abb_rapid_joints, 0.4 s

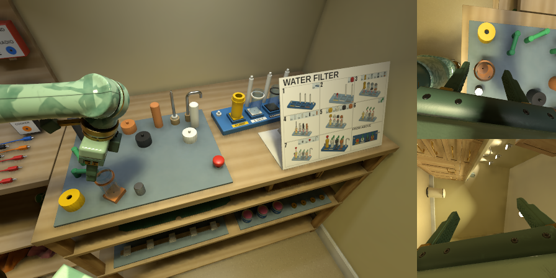R joints 5 21 -120 34 -64 109 -150, -191 -203 744, -79 54 29, 0 -47 88, 110. L joints 89 72 -94 125 128 -135 40, 329 396 1020, -18 37 -91, 90 44 0, 63. Torso joints 386. Base. Camera 127 27 1425, 67 23 -71, 33 -94 0
T_ROB_R: MoveAbsJ [5.3,21.3,-119.8,33.5,-63.9,108.5,-149.7], vmax, fine, tool0;
T_ROB_R: g_MoveTo 110.0;
T_ROB_L: MoveAbsJ [88.7,72.4,-94.3,125.1,128.5,-135.4,39.8], vmax, fine, tool0;
T_ROB_L: g_MoveTo 62.9;
Set_torso [385.5];
Set_base [0.0,0.0,0.0];

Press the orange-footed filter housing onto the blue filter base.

T_ROB_L: MoveAbsJ [83.8,72.0,-93.5,123.9,121.7,-130.3,36.2], vmax, fine, tool0;
Set_base [-0.1,0.0,0.0];
